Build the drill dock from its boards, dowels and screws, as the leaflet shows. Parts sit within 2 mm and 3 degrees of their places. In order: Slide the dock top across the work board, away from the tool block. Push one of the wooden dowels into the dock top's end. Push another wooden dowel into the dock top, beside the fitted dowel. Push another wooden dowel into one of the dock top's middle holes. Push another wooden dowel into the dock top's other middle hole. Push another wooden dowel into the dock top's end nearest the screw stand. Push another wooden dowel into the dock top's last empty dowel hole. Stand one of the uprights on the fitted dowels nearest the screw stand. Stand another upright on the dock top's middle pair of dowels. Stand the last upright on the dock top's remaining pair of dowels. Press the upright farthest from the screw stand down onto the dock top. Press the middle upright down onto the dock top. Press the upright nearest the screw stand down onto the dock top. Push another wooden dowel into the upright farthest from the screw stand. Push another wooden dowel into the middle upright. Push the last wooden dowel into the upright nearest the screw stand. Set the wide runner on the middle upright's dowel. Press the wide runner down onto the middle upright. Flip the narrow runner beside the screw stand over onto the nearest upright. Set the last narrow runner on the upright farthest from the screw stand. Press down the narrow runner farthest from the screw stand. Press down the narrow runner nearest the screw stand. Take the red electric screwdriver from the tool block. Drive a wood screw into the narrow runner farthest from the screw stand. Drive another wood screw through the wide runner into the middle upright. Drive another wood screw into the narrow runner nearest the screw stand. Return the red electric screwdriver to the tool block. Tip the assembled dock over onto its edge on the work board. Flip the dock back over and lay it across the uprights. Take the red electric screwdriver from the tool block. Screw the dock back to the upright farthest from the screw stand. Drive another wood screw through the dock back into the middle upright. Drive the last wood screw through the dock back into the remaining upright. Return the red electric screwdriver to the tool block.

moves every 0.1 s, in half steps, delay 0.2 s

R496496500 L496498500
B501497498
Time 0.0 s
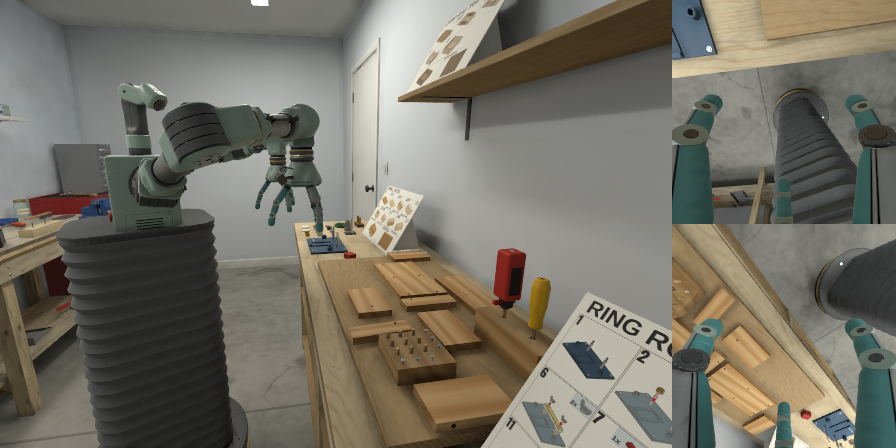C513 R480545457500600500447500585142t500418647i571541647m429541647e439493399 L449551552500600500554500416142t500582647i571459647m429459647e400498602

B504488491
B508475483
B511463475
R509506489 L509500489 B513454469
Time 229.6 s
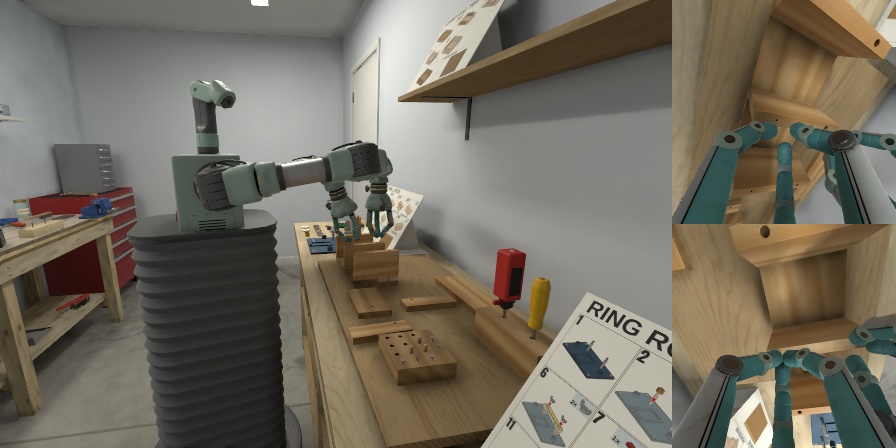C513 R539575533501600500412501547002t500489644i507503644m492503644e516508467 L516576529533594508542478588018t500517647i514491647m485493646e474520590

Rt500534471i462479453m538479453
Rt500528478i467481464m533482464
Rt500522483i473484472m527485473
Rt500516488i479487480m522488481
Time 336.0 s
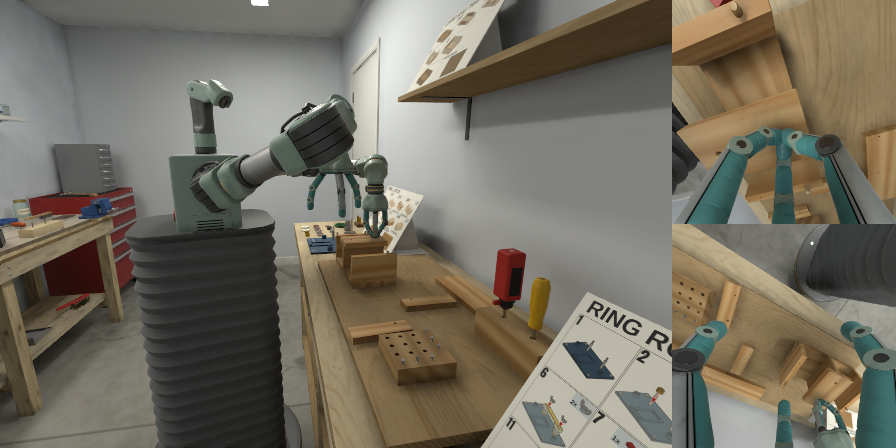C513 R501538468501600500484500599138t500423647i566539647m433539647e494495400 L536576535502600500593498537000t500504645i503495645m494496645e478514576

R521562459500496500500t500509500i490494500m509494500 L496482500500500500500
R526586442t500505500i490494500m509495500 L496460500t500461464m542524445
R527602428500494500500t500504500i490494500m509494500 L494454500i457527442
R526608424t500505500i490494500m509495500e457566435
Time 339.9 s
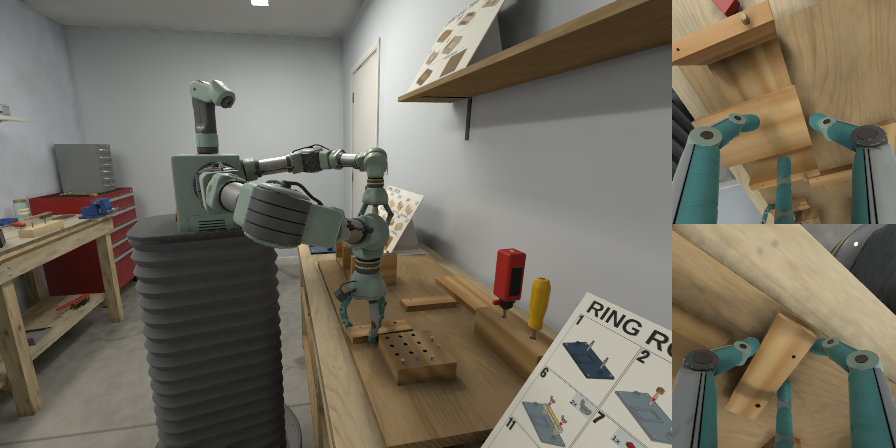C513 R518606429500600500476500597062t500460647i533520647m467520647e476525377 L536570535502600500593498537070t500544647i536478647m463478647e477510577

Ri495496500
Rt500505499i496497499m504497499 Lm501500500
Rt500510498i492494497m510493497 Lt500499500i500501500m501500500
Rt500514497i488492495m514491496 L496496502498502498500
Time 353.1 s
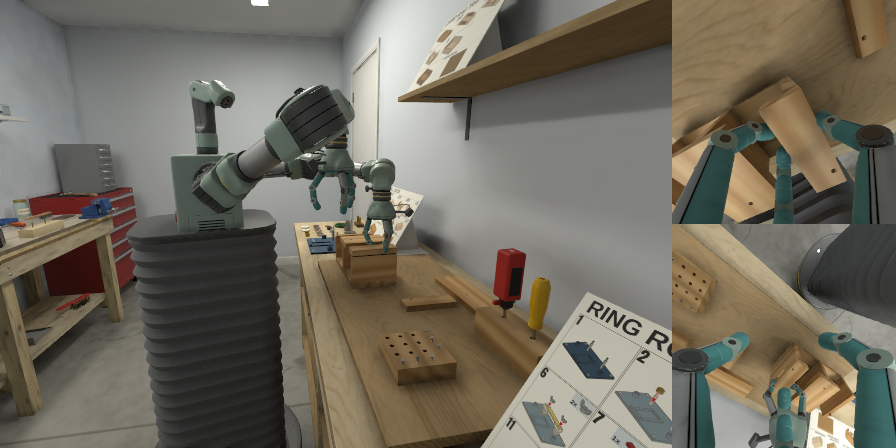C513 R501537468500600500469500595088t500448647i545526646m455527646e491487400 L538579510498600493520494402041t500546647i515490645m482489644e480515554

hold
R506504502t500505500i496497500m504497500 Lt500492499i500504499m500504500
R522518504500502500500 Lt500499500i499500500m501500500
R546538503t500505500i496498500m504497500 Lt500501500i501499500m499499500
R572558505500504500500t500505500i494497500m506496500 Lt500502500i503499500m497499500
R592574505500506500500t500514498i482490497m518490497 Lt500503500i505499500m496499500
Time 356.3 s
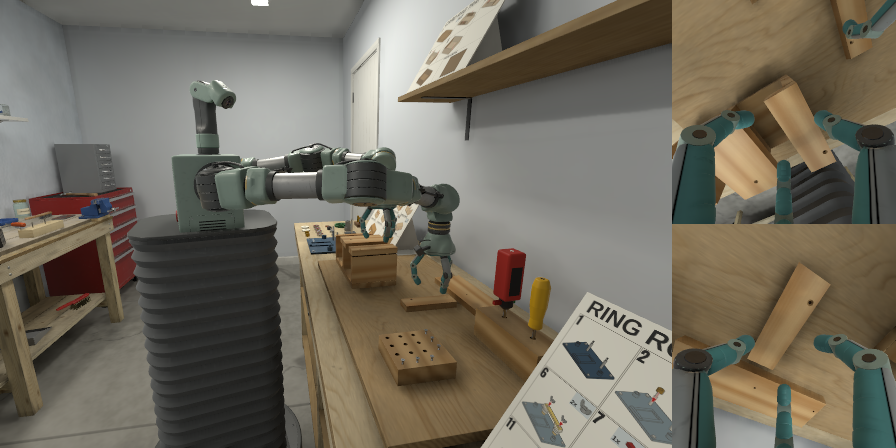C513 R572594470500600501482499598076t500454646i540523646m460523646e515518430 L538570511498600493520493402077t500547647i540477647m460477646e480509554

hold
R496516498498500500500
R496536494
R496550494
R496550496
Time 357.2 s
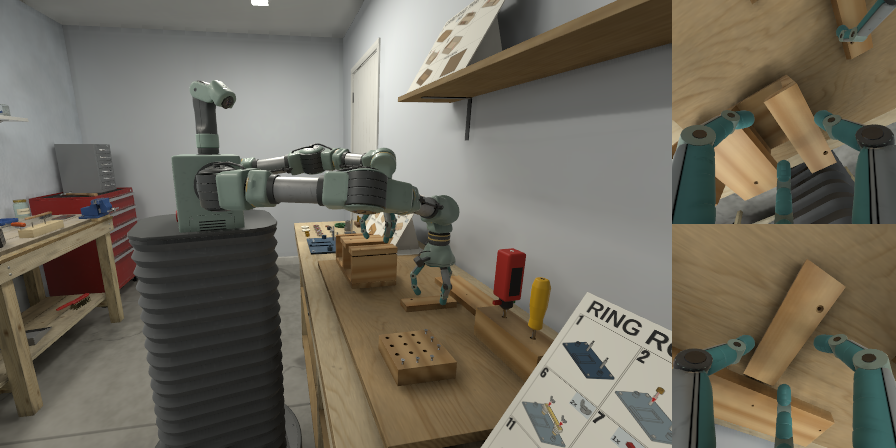C513 R572603469499600500482500598076t500454646i540523646m460523646e515523431 L538570511498600493520493402077t500547647i540477647m460477646e480509554

hold
hold
R496496502
hold
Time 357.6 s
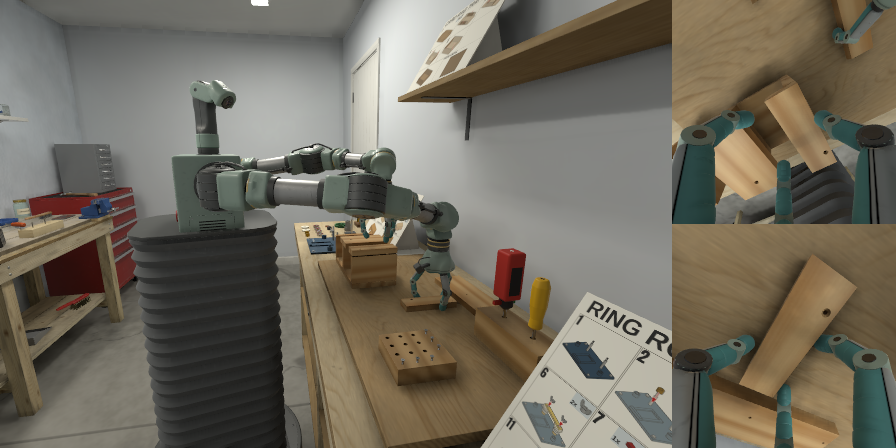C513 R572606469500600500482500598076t500454646i540523646m460523646e515525431 L538570511498600493520493402077t500547647i540477647m460477646e480509555

Rt500505500i496497500m504497500
hold
Rt500505500i496498500m504498500
Rt500505500i496498500m504498500
Rt500505500i496498500m504498500
Rt500499500i496497500m504498500
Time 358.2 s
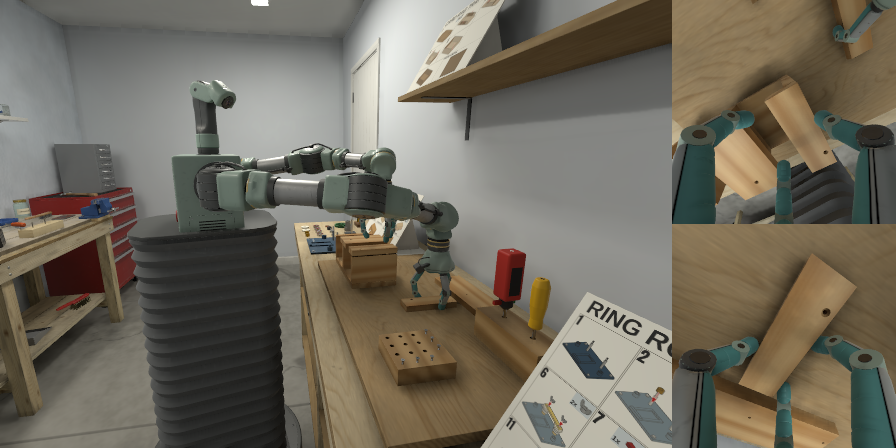C513 R572606469500600500482500598067t500459646i536521647m464521646e515525431 L538570511498600493520493402077t500547647i540477647m460477646e480509555

Rt500499500i496497500m499500500
Ri496497500
Ri496497500
Rt500505499i496497499m506496499
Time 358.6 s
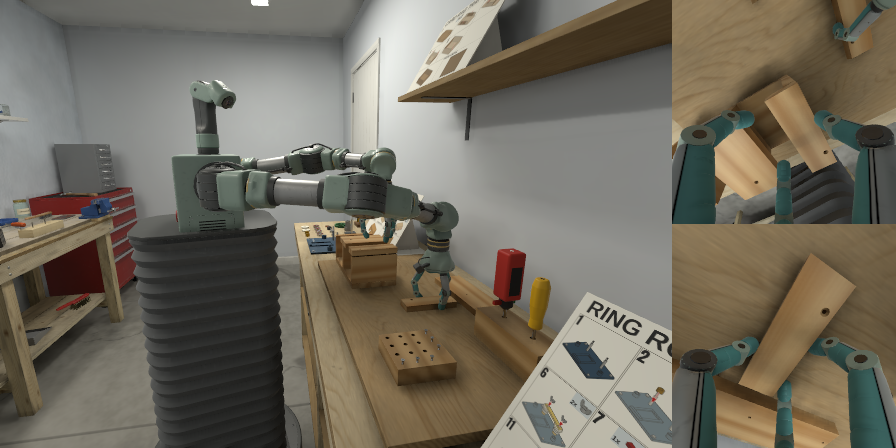C513 R572606469500600500482500598063t500459647i532519647m466520646e515525431 L538570511498600493520493402077t500547647i540477647m460477646e480509555

Rt500509498i492494497m512493497
Rt500513497i488492495m515491496
R496484500t500513497m510493497 L485494509
R496462500t500515496i493491497m505492498 L470486522
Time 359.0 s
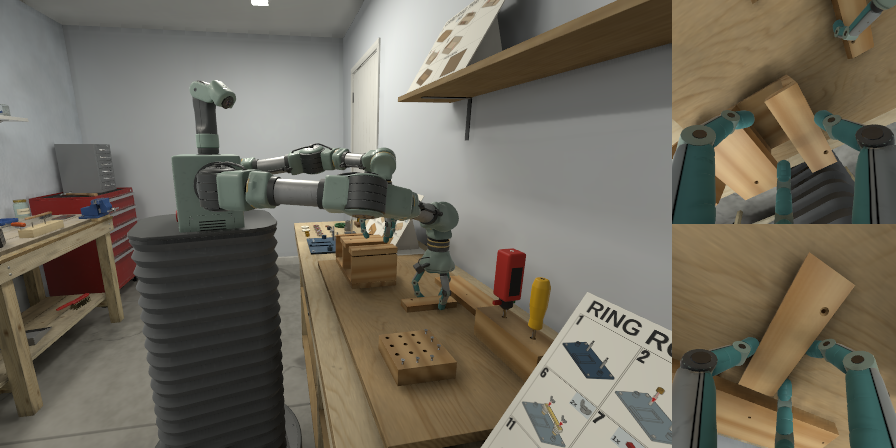C513 R572606469500600500482500598055t500460646i528518646m472518645e515525431 L538570511498600493520493402077t500547647i540477647m460477646e480509555

R496438500t500515497i497491499m501492499 L447474542502500498500
R496420502t500514497i499490499m500491499 L421462564
R494402502 L400452579504500500500
R494380502i499489498m500490499 L389448586e460460633
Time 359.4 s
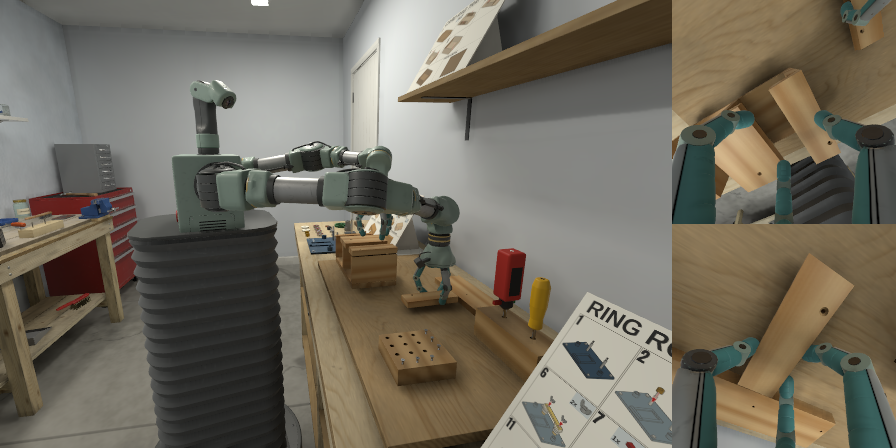C513 R572601468500600500482500598049t500460647i523517645m476517644e515523430 L534568514499600493520494402077t500547647i540477647m460477646e479507561

R491370507 L387448588504500500500e455464623
R487374517i500489498m499491499 L387448588
R479392535i494493497m507494497 L389448588504500500500
R470412554 L387446588
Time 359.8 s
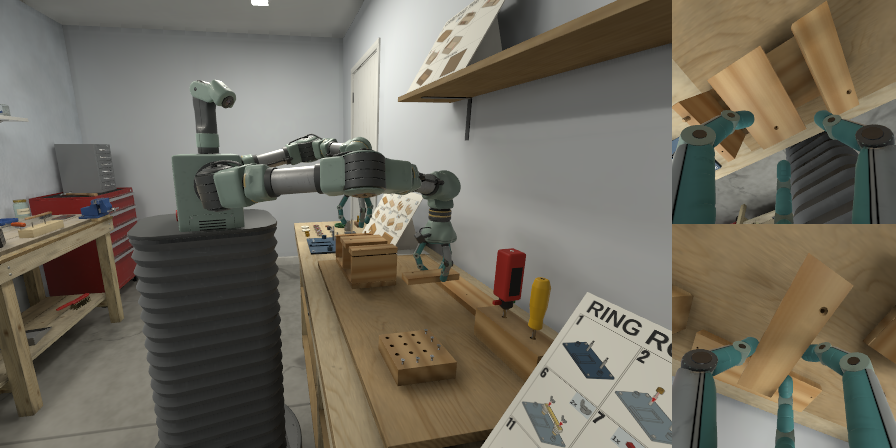C513 R571583469500600500482500598049t500460647i523516645m476516645e514513428 L518561528500600495520495402077t500547647i540477647m460477646e473500583

R458436577 L387446588504500502500
R447458600m504492498 L387446590
R437478618e507480563 L389448590504500500500
R435488628 L389448590
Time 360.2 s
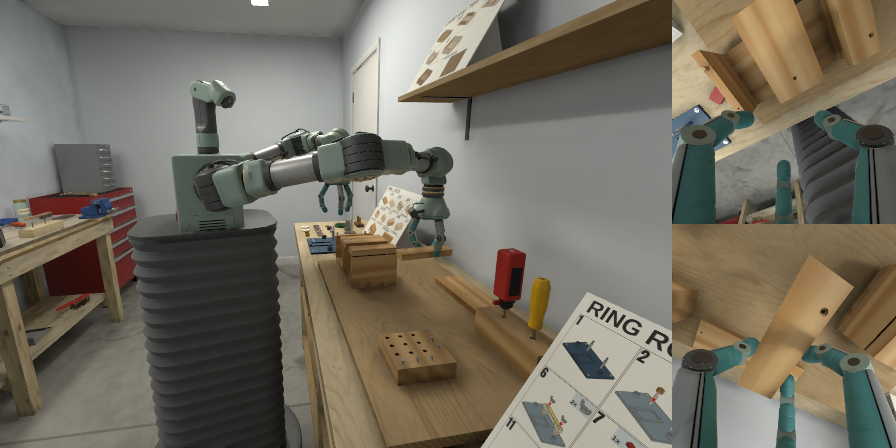C513 R567570478500600500482500598047t500460647i522517644m479517644e513504431 L500552542500600497520497402077t500547647i540477647m460477646e463494601

R432494631 L389448588504500500500
R432496631i496491498m502492499 L389446588
R430498631 L398452579504500502500
R430498629 L415460566
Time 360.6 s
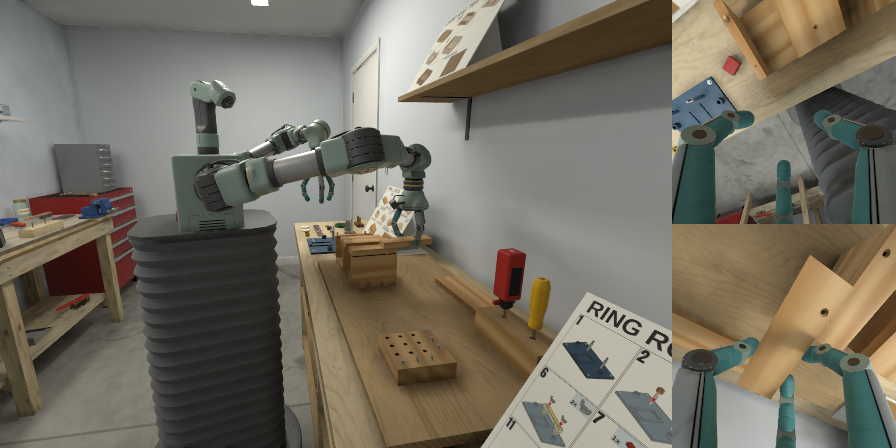C513 R558568498500600500482500598047t500460647i521517644m479517644e515501441 L484544557501600498520498402077t500547647i540477647m460477646e448488616

R430498629 L439472544
R432498629500498500500i496490497m502492498 L466482524
R432498629
R432498629
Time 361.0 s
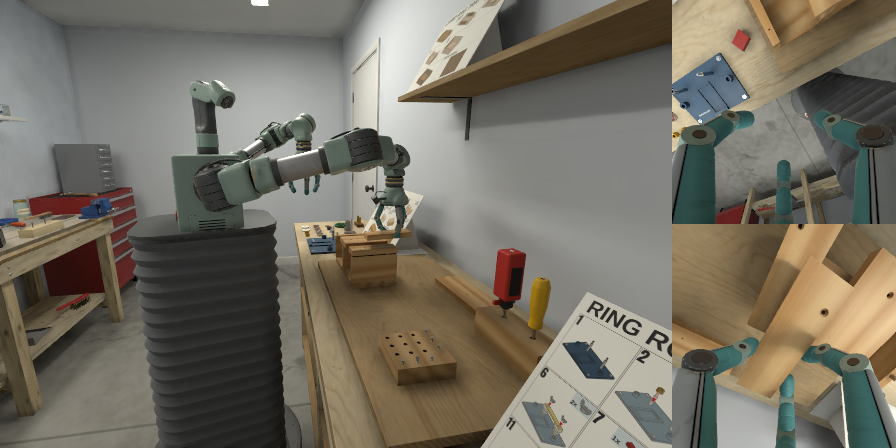C513 R547568519500600499482501598047t500460647i521517645m479517644e516501455 L471539568500600500520499402077t500547647i540477647m460477646e434485626

R432498631
R428498639i497489498
R425498643 L496498498
R423498645
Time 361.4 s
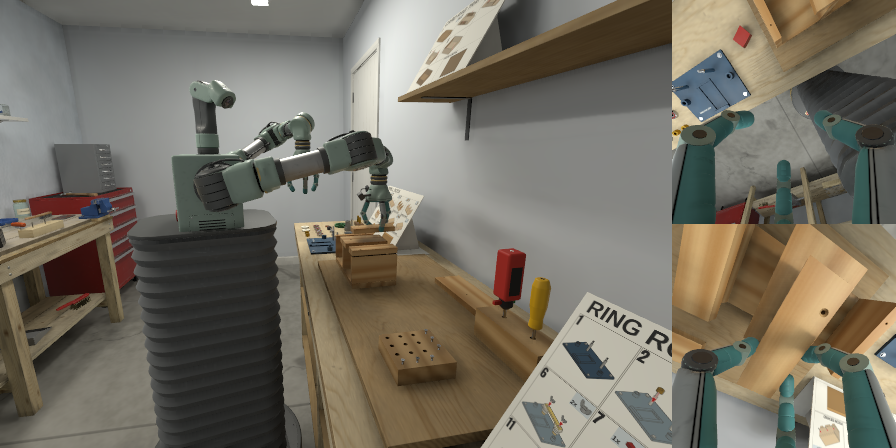C513 R537568541500600499482501598047t500460647i521517644m479516644e514501473 L470538569500600500520500402077t500547647i540477647m460477646e432485627

R435508620m501491498
R456526579
R477534536
hold
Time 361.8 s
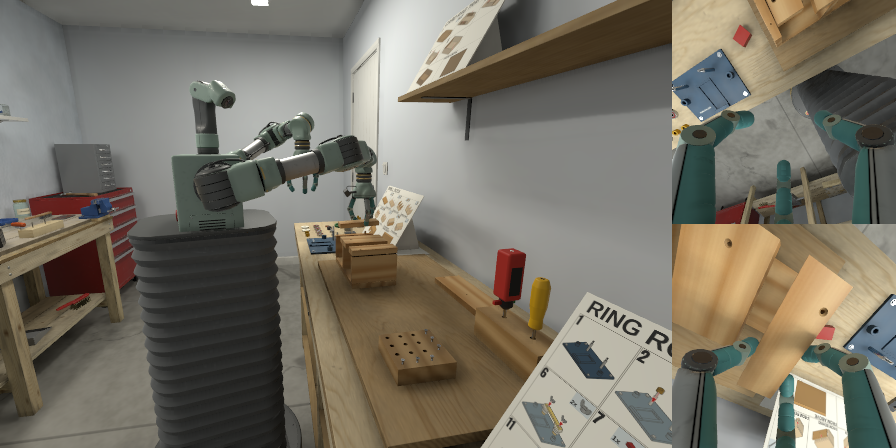C513 R527569564500600499482501598047t500460647i522517645m479516644e507503495 L470538569500600500520500402077t500547647i540477647m460477646e432485627

Rm500492499
hold
hold
hold
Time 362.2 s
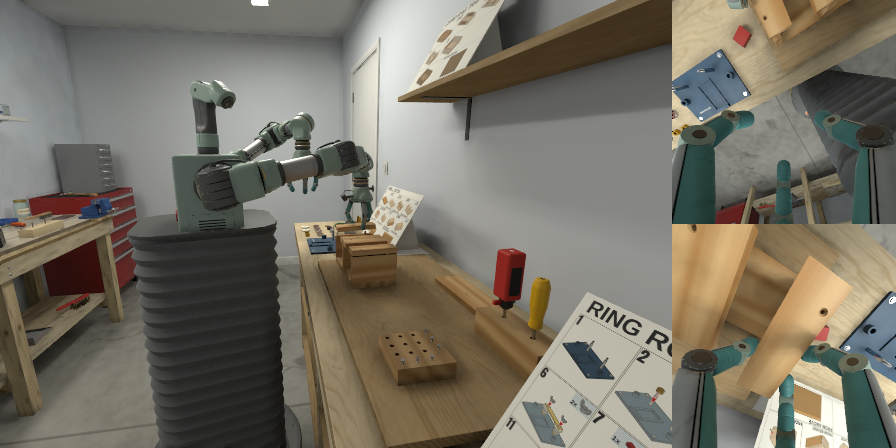C513 R525573567500600499482501598047t500460647i521517645m478516644e505507499 L470538568500600500520500402077t500547647i540477647m460477646e432485627

hold
R498498496
R500498494 L500496494
R501500490i498489497m500492499 L503496492
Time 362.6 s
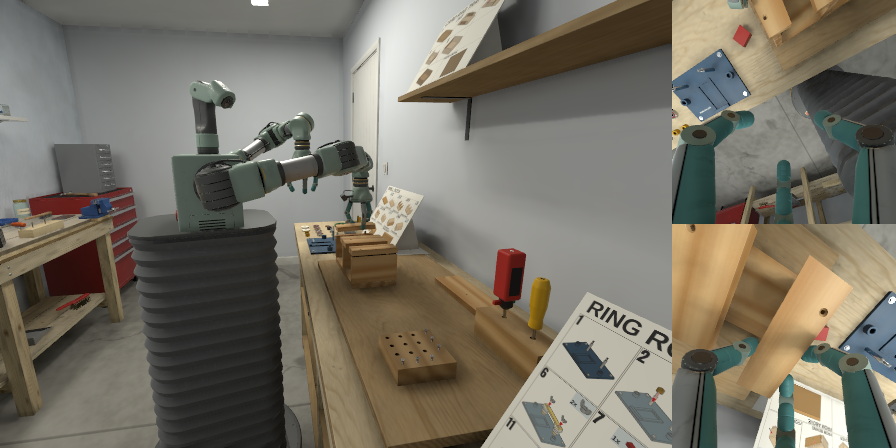C513 R525573567500600499482501598047t500460647i521517645m478516644e505507499 L470538569500600500520500402077t500547647i540477647m460477646e432485627

L503496492
hold
hold
hold
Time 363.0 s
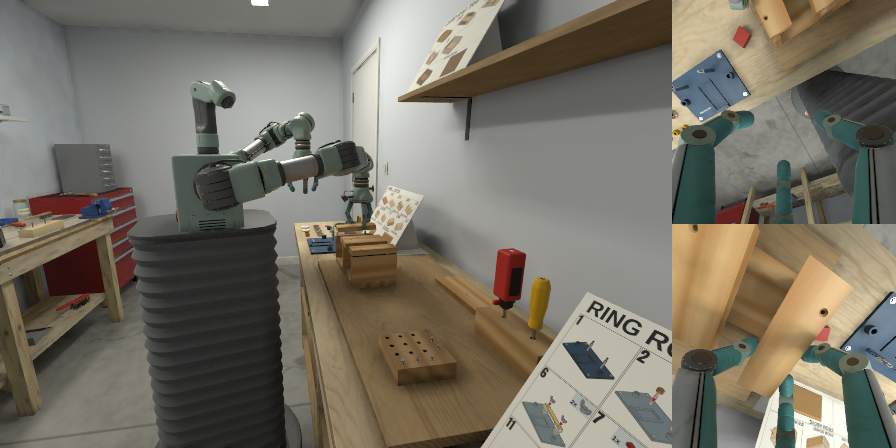C513 R525573566500600499482501598047t500460647i521517644m478516644e505507499 L470538568500600500520500402077t500547647i540477647m460477646e433485627

R496504496498496500500
R492512493498496502500
R493520491496496502500m499492499
R494522494498498502500
R496524494i499488497
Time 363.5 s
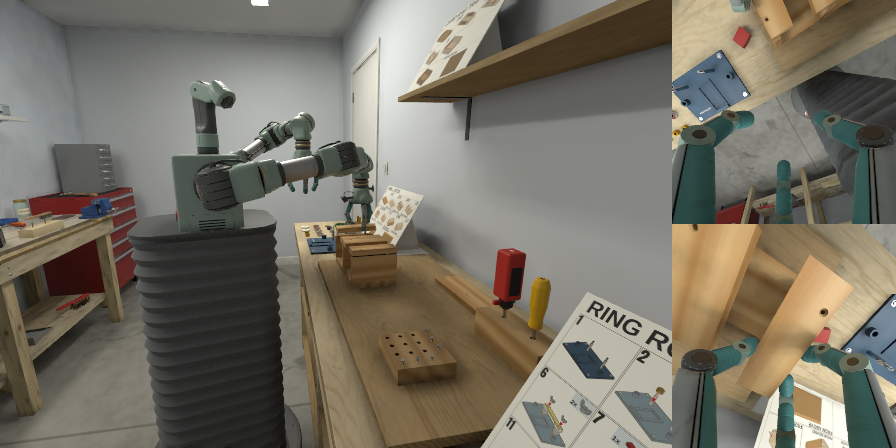C513 R525575566499600498480501598047t500460647i521517644m478516644e505507499 L470538568500600500520500402077t500547647i540477647m460477646e433485627

R498526496
R498520496
hold
hold
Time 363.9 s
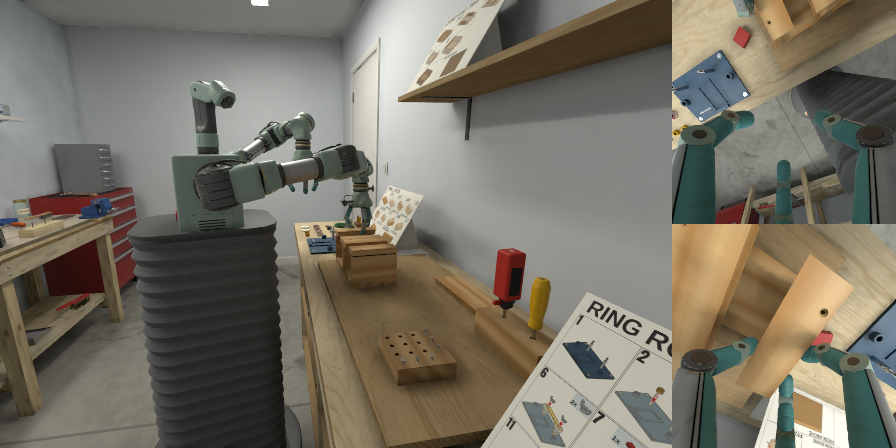C513 R525578566499600498479502598047t500459647i521516644m478516644e506510499 L470538568500600500520500402077t500547647i540477647m460477646e433485627

Ri500489499m498492499
hold
hold
hold
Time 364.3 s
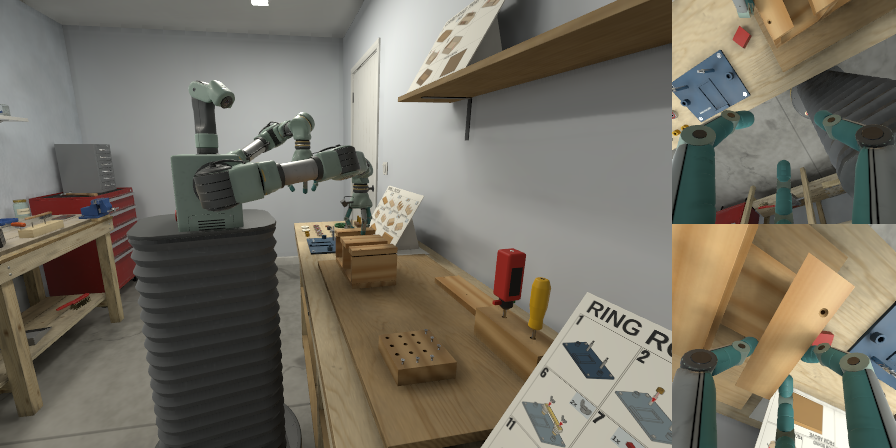C513 R525579566499600498479502598047t500459647i521516644m478516644e505510500 L470538568500600500520500402077t500547647i540477647m460477646e433485627

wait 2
Rt500508498i499496499m500497500
Rt500501500i500499500m500499500
Rt500499500i501501500m499501500
Rt500498500i503501500m497501500
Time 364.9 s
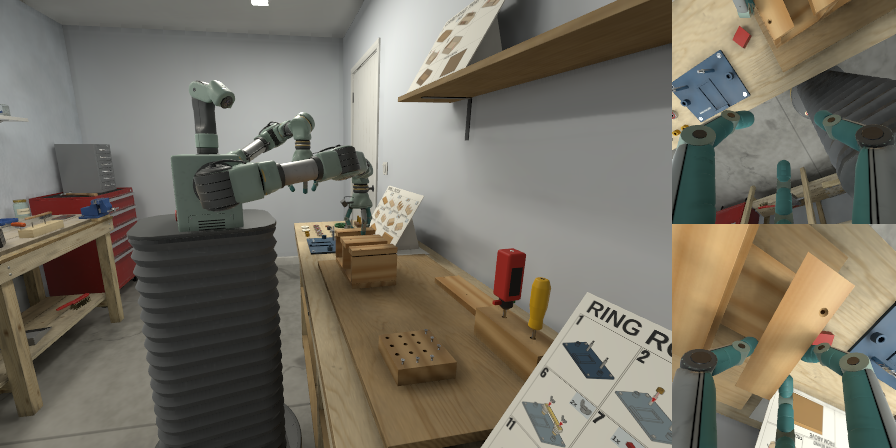C513 R525579566499600498479502598047t500459647i521516644m478516644e505510500 L470538568500600500520500402077t500547647i540477647m460477646e433485627

R496500496t500497500i504501500m496501500
Rt500493500i511505501m489505501
Ri517507502m484507502
Rt500498500i514505502m487505502
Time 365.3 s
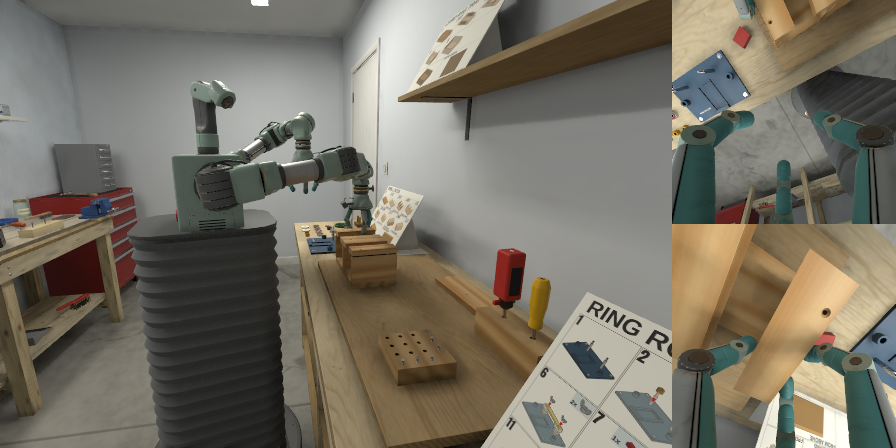C513 R525580566499600497479502598053t500456647i523518644m476518644e506511499 L470538568500600500520500402077t500547647i540477647m460477646e433485627

Rt500502499
Rt500503500
R498484496
R498458498
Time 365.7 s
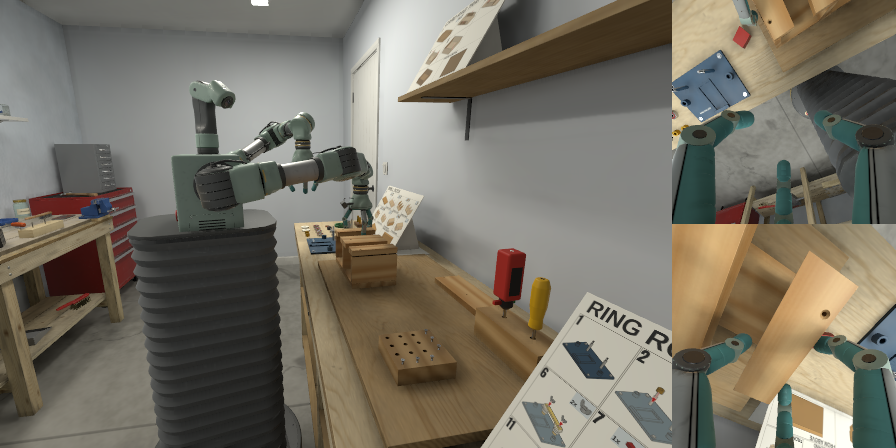C513 R525580565499600498479502598077t500452647i539523646m461523646e506511499 L470538568500600500520500402077t500547647i540477647m460477646e433485627

R498430498
R498410498
R498406498
R498414498
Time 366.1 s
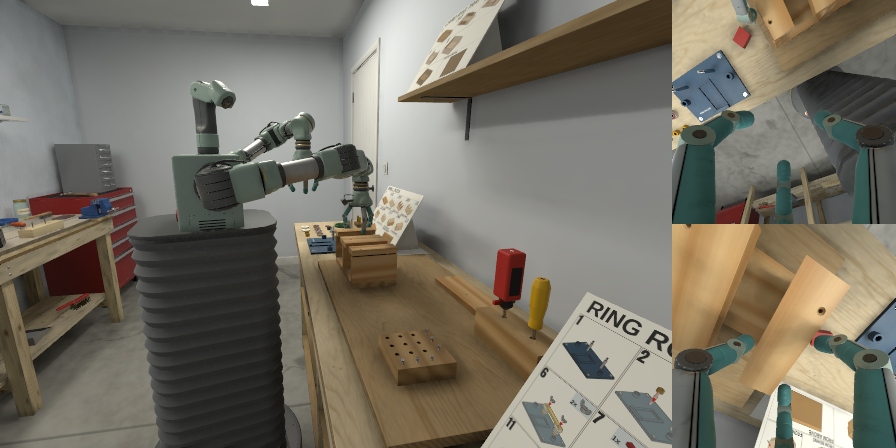C513 R525576566499600498479502598076t500454647i540523646m461523646e505508499 L470538568500600500520500402077t500547647i540477647m460477646e433485627

R498434496
R496460496
hold
hold
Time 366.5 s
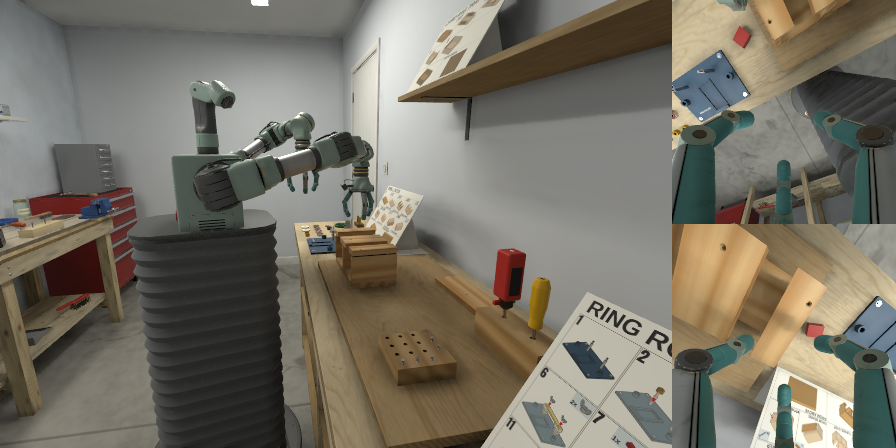C513 R525562566499600498480502598076t500454647i540523646m461523646e503500500 L470538568500600500520500402077t500547647i540477647m460477646e433485627

R498496496
hold
B500500499
B500496490
B500489474
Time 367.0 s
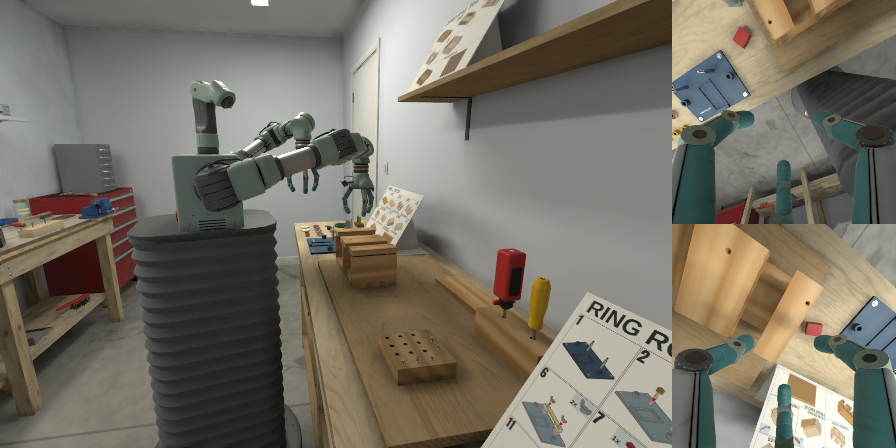C513 R525560566499600498479502598076t500454647i540523646m461523646e502499500 L470538568500600500520500402077t500547647i540477647m460477646e433485627

R501498492502500498500 B500483457
L503496484502500500500 B500479448
B500480450
B500485462
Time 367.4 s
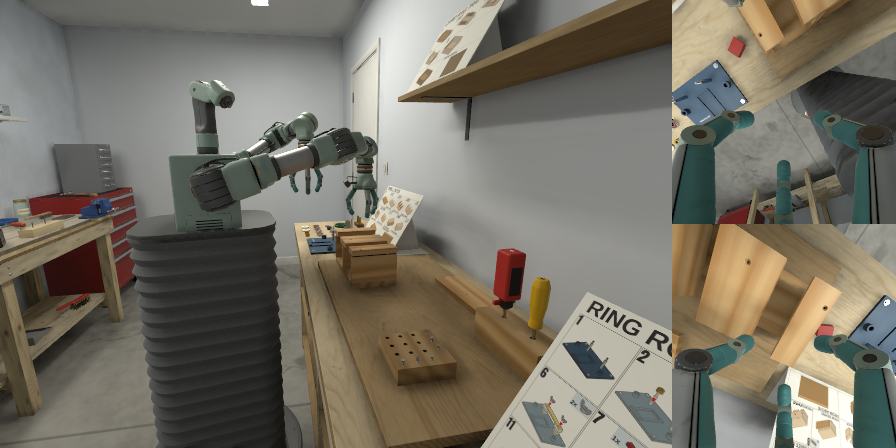C513 R529560555499600497486503599076t500454647i540523646m461523646e504499489 L475538561500600499513499401077t500547647i540477647m460477646e442485620

B500493481
hold
hold
hold
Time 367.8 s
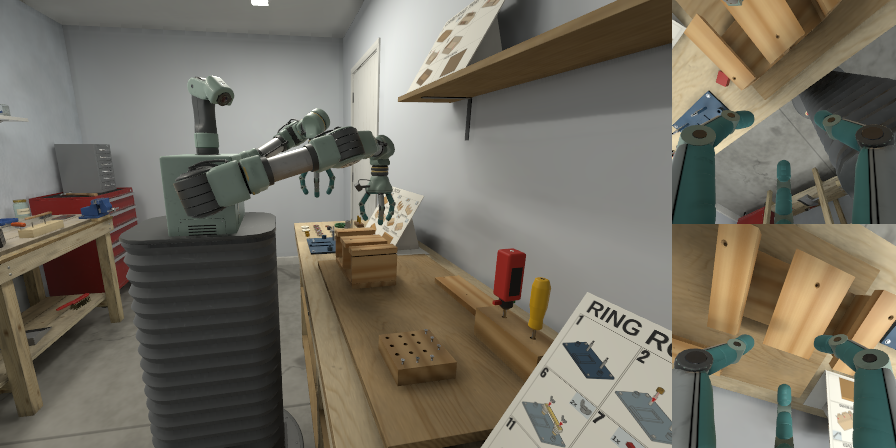C513 R538560531499600499497501600076t500454647i540523646m460523646e504498472 L484538543500600501502501400077t500547647i540477647m460477646e457484609

hold
hold
hold
hold
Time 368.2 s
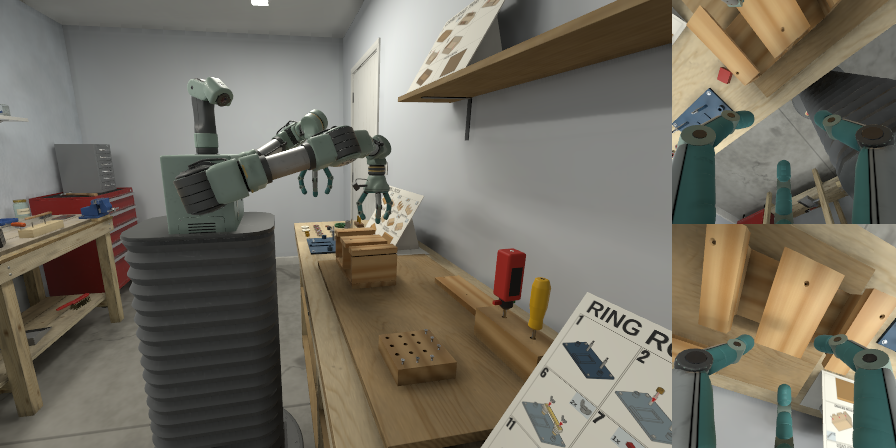C513 R536560535499600498496502600076t500454647i540523646m460523646e503499473 L483538547500600499503499400077t500547647i540477647m460477646e456485610

hold
L496498504
hold
hold
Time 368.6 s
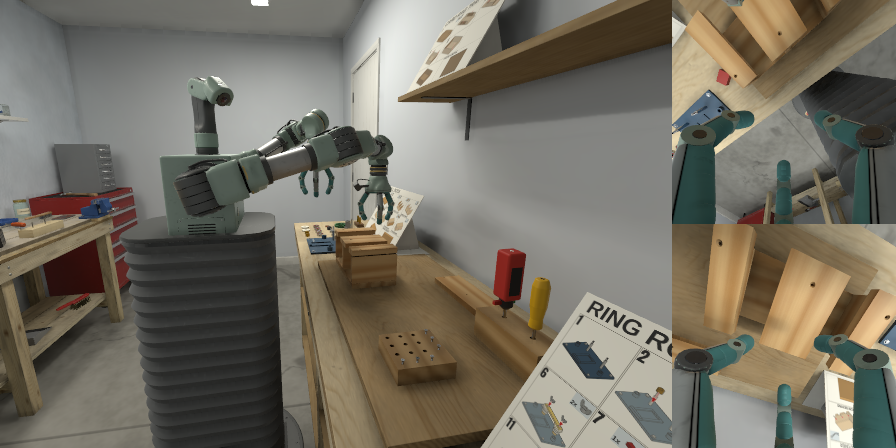C513 R537560533499600498497502600076t500454647i540523646m460523646e504499472 L484538545500600500503500400077t500547647i540477647m460477646e457485609

hold
R493488479t500501499i499499500m501499500 L516508503t500496500i496502500m503502500
R487478465t500501500i500499501m500499501 L535522515500502500500t500495500i496503500m504503500
R476462438 L564542531500504500500t500495500i496503500
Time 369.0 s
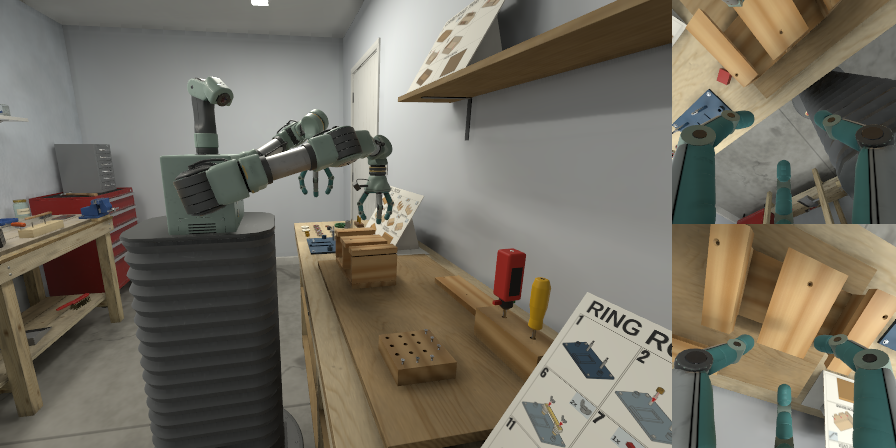C513 R537560534499600498497502600076t500454647i540523646m460523646e504499472 L483538546500600500503500400077t500547647i540477647m460477646e457485609

R470450416502500500500 L587558540500506500500t500495500i496503500m504502500
R465442397 L603568546t500495500i495503500m504502500
R462436389502500500500 L609572548500506498500t500495500i495502500m504502500
R462436387 L611572550502506498500t500495500i495503500m504502500
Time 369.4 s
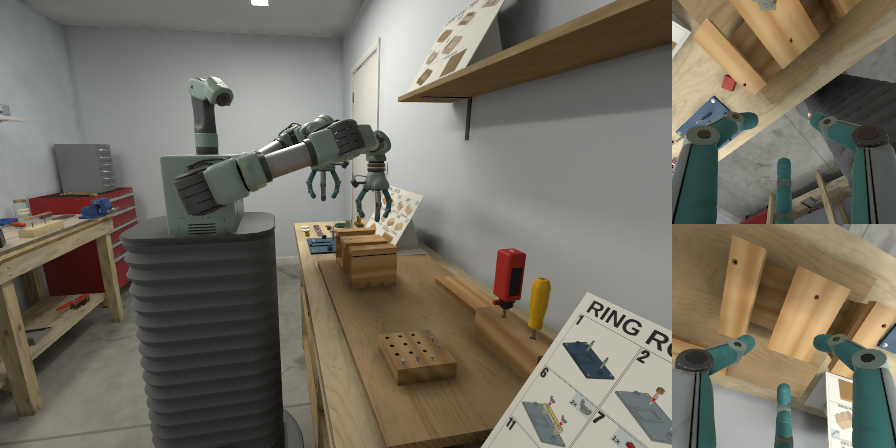C513 R534556527500600498497502600075t500455647i540523647m460523647e505494463 L492543549500600500501500400066t500541647i536480647m464479646e458488610

R460436389 L610572552502506498500t500495500i495503500m504502500
R460436391 L610572552502506498500t500494500i495503500m504502500
R460436391502500500500 L609572550500506498500t500495500i495503500m504503500
R462436391 L597574545500506498500t500495500i495503500m504503500
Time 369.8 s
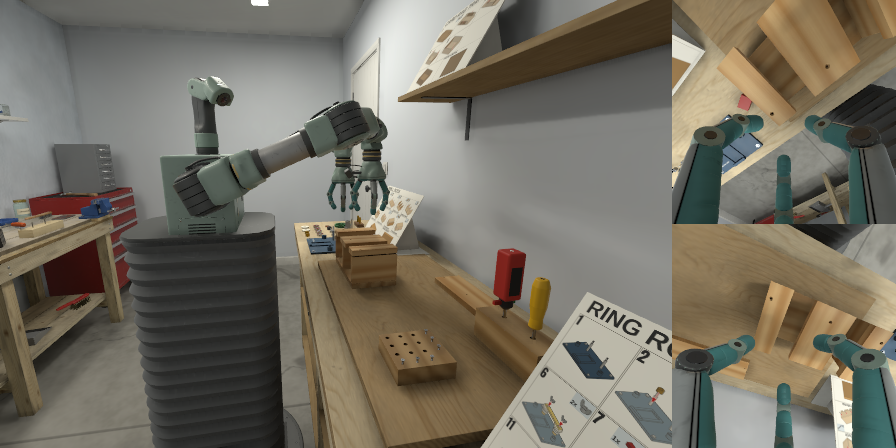C513 R529546509500600500497500600075t500455647i540523647m460523647e505486443 L510555557499600500498500400054t500534647i530483647m469482646e463495609

R464438393 L580572536500506498500t500495500i495503500m504502500
R469446407 L550554524t500495500i495503500m504502500
R475458430 Lt500495500i495503500m504502500
R483474459 Lt500495500i495503500m504502500
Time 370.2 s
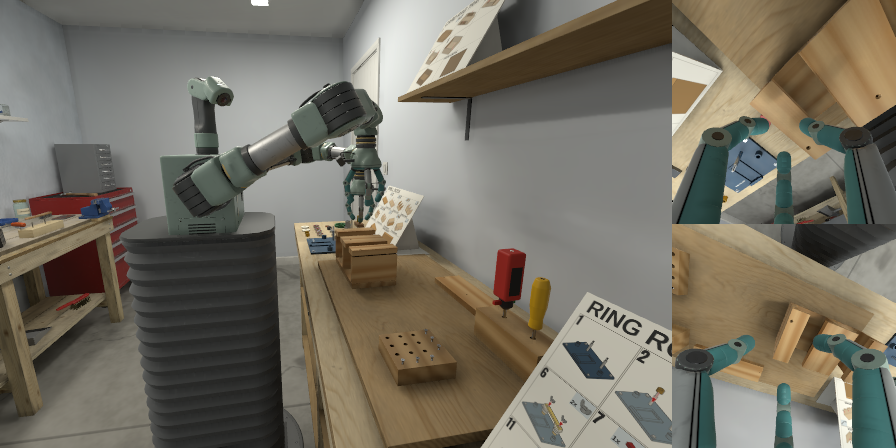C513 R522536492501600501497499600075t500455647i540523647m460522647e500480425 L527567565499600500495500400041t500528647i524486647m473485646e469503605

Lt500495500i495503500m504502500
Lt500495500i495503500m504502500
Lt500495500i495503500m504503500
Lt500495500i495503500m504503500
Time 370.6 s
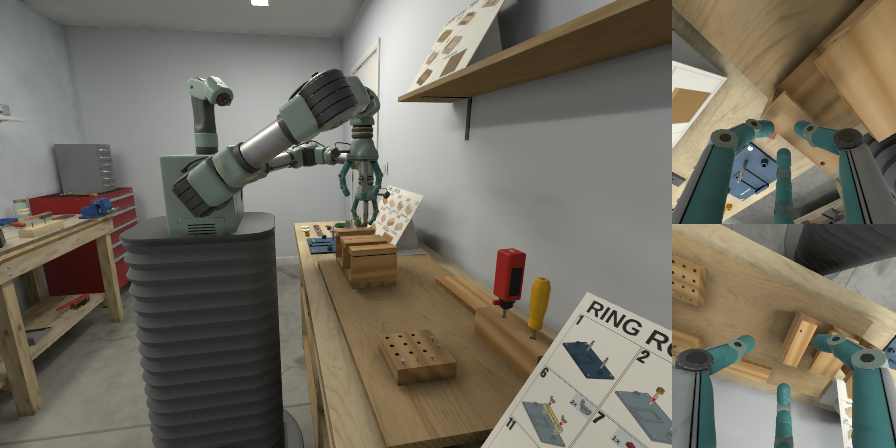C513 R519531483500600501496499600075t500455647i540523647m460522647e496477416 L530571566500600500494500400029t500521647i518490647m478487646e471505604

Lt500495500i495503500m504503500
R496498498 Lt500495500i495503499m504502500
Lt500495500i494503499m504502500
Lt500495500i495503500m504502500
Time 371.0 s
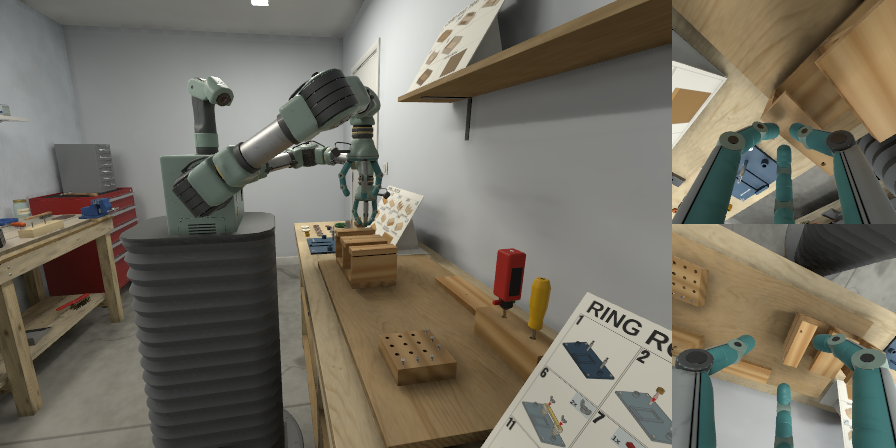C513 R519531483500600500497500600075t500455647i540523647m460522647e496477416 L530572566500600500494500400017t500515647i512493647m483490647e471505604

L496496500t500495500i496502500m504502500
Lt500495500i496502500m504503500
Lt500495500m504503500
Lm505503500
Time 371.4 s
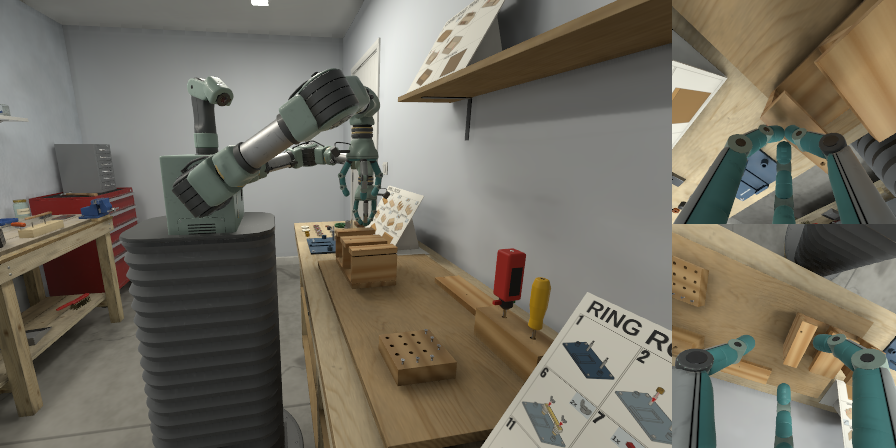C513 R519531483500600500497500600075t500455647i540523647m460522647e496477416 L530571566500600500494500400005t500509647i507496647m487493647e471505605

Lt500497499m505502500
Lm505503500
L500502502t500496498i496504498m503501499
L502508506t500494497i493505496m505503497
